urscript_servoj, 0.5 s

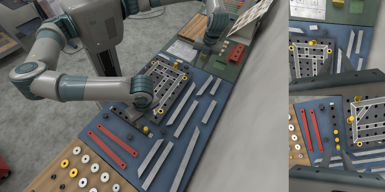R joints 103 24 -99 77 -78 89 -128, 703 -138 163, -1 -1 -100, -1 100 -1, 38. L joints 109 49 -104 97 102 -89 -14, 623 323 168, 0 0 -100, 86 50 0, 38. Torso joints 672. Base. Camera 899 -263 755, -44 30 -85, 60 80 -2
servoj([1.7990, 0.4168, -1.7322, 1.3426, -1.3544, 1.5567, -2.2408]) # right
rq_move(179) # right
servoj([1.8951, 0.8575, -1.8079, 1.6901, 1.7784, -1.5544, -0.2366]) # left
rq_move(180) # left
set_torso([0.672])
set_base([0.000, 0.000, 0.0000])

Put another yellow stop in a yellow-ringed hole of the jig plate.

servoj([1.7406, 0.3986, -1.7644, 1.3446, -1.3937, 1.4809, -2.2239]) # right
servoj([1.8956, 0.8594, -1.8078, 1.6927, 1.7775, -1.5540, -0.2356]) # left
